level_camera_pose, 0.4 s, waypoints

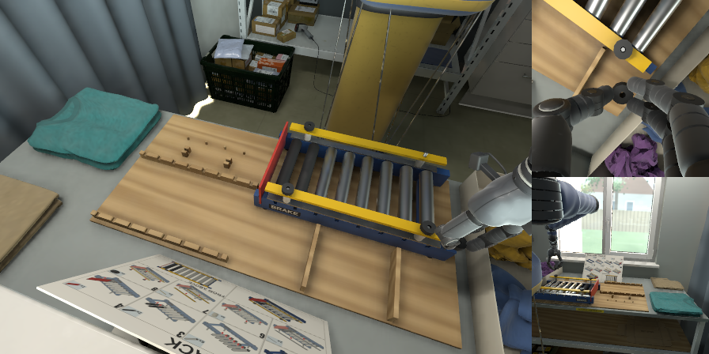R 360 470 200, 1 100 -2, 97 0 23, 16, tips 0 -20 176, 15 18 178, -15 20 178. Base. Camera 653, 0 81 59, 100 0 0
R590617300501600498597500523016t500500500i500500500m500500500 B500500500

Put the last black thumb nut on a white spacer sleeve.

R592604310501600499574500567001t500516494i500486495m500487495
